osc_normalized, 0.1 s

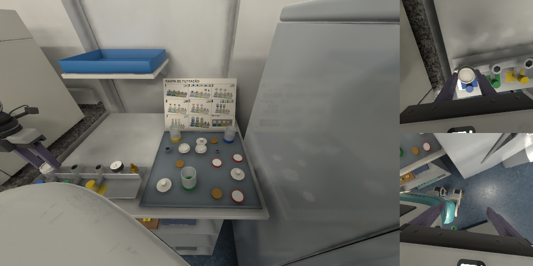R 161 -244 1179, 0 0 -100, 0 -100 0, 128. L 104 711 948, 0 0 -100, 49 -87 0, 55. Base. Head 31 40. Camera 142 44 1375, 65 40 -64, 52 -85 0

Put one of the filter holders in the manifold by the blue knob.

[0.000, 0.000, 0.000, 0.000, 0.000, 0.000, -1.00, 0.000, 0.000, 0.000, 0.000, 0.000, 0.000, -0.05, 0.000, 0.000, 0.000, 0.000, 0.000]
